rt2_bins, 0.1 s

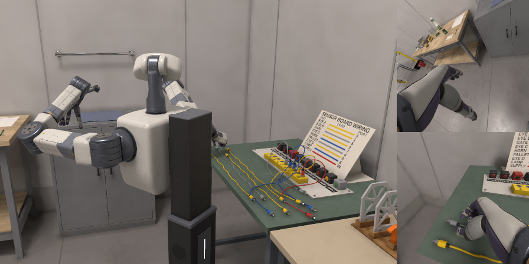R 268 -754 48, 48 -39 -79, -63 -78 1, 11, tips 15 28 125, 15 65 125, 6 43 74, -10 40 66, -22 39 59. L 601 -9 279, 0 0 -100, -100 0 0, 96, tips 15 12 123, 21 -106 124, 4 -106 125, -13 -107 122, -28 -104 102. Base. Camera -800 889 710, 57 -77 -29, -80 -60 0

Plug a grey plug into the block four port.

0 131 124 124 128 128 128 225 128 128 128 128 128 128 128 128 128 128 128 128 128 128 128 128 128 128 128 128 128 0 128 128 128 128 128 128 128 128 128 128 128 128 128 128 128 128 128 128
